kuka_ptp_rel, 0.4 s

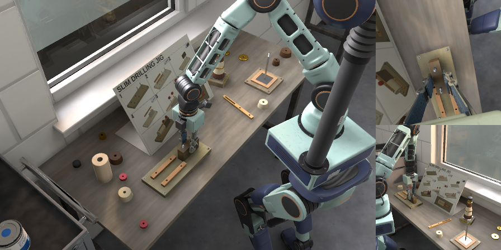R joints -28 42 33 115 -39 35 -23, 285 358 65, 0 0 -100, -94 -35 0, 28. Torso joints 343. Base. Camera -482 812 1135, 59 -35 -73, -51 -86 0

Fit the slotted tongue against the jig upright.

PTP_REL {A1 0.39, A2 -0.52, A3 0.53, A4 -0.08, A5 0.53, A6 0.63, A7 -0.46}
GRIP(40.0)
